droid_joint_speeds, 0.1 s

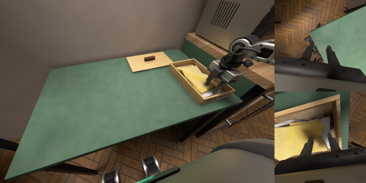R joints 94 92 -102 102 -92 83 -80, 343 -489 47, 0 0 -100, -100 0 0, 46. L joints 117 87 -99 129 -77 103 -83, 300 340 172, 0 0 -100, 80 -60 0, 40. Torso joints 343. Base. Head -17 49. Camera 115 -23 414, 63 -20 -75, -30 -95 0

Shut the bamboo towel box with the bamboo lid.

[0.07, 0.02, 0.14, 0.03, 0.04, 0.21, 0.00, 0.59, 0.00, 0.00, 0.00, 0.00, 0.00, 0.00, 0.00, 0.63, 0.000, 0.000, 0.000, 0.00, 0.00, 0.00]
